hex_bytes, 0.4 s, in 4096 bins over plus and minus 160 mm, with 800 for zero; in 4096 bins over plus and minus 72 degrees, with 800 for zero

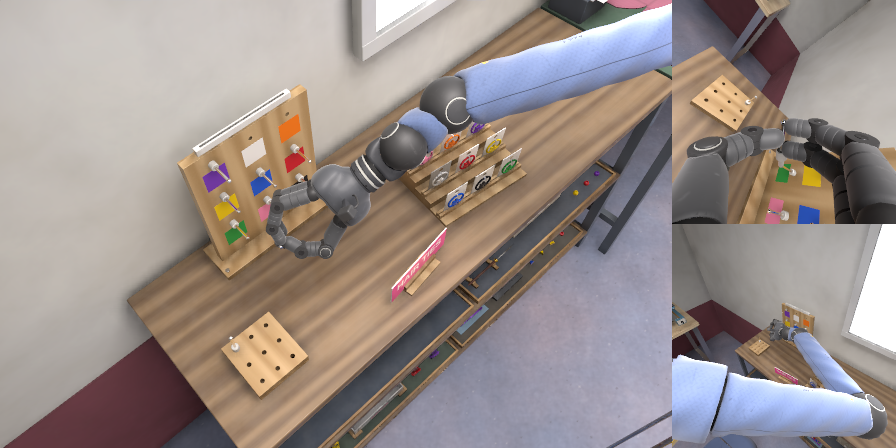R -136 840 520, -79 51 -33, -61 -70 37, 0, tips 0 -11 159, 15 10 160, -15 8 161. Base. Camera 1069, -4 83 55, 100 5 0

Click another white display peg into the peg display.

6D399B61E9B57D35E0FFF800800800800800800800800800800800800
